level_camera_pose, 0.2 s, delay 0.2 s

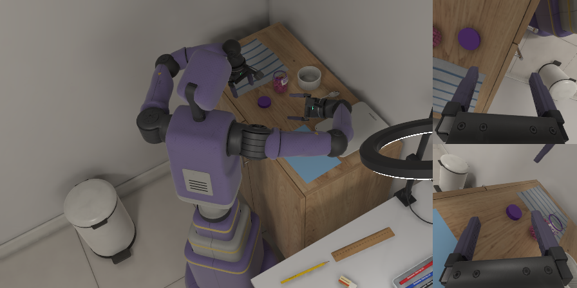R 90 1358 1154, -91 22 36, 16 -61 77, 68. L -78 1311 1219, 12 99 -10, -74 2 -68, 68. Camera 1463, -11 80 60, 99 13 0
R522840538409522536516439577068 L481828555512599490426502432068

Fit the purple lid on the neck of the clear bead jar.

R523842540419514557544450575068 L484831559516598490441502419068
